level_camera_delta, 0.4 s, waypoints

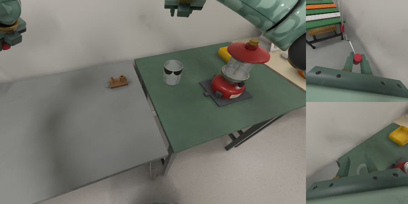R 98 147 528, 8 62 78, 99 1 -11, 43. L -505 206 413, -73 64 25, 32 0 95, 20. Base. Camera 457, 0 78 63, 100 0 0

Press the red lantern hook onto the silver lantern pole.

R500500500 L416452476500498501480 B500500500
